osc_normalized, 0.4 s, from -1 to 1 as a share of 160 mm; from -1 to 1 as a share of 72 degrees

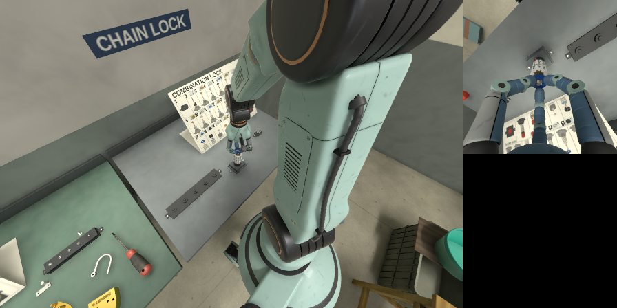R 290 -147 140, -1 0 -100, 91 42 -1, 17, tips 0 -16 146, 14 8 147, -15 8 146. Base. Camera 23 159 672, 41 -41 -82, -71 -71 0

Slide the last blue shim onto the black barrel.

[-0.004, 0.003, -0.114, 0.000, 0.000, 0.000, 0.97, 0.000, 0.000, 0.000, 0.000, 0.000, 0.000, 0.000, 0.000, 0.000, 0.000, 0.000, 0.000]
